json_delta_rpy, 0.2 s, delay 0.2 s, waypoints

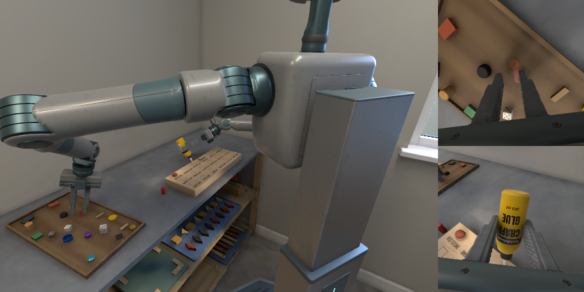R 641 186 122, 20 85 -49, 89 -37 -27, 42. L 437 684 30, 3 27 -96, -11 -96 -28, 27. Base. Camera -415 515 614, 82 -41 -40, -44 -90 2

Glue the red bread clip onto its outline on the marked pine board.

{"right": {"position": {"x": -0.2, "y": -0.2, "z": 0.8}, "rotation": {"roll": 0.4, "pitch": 0.6, "yaw": -0.3}, "grip": 0.30}, "left": {"position": {"x": 0.0, "y": 0.0, "z": -4.0}, "rotation": {"roll": -0.1, "pitch": 0.1, "yaw": 0.5}, "grip": 0.22}}
